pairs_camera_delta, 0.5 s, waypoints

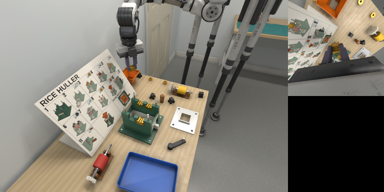R -59 -140 722, 3 72 69, 92 -29 26, 24. Base. Camera 614, -2 -72 -69

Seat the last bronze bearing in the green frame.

position x=+9 y=+118 z=-122 rotation rx=-0.7 ry=-24.4 rz=-23.3 grip=-24 | base forward=+0 left=+0 turn_left=+0.0
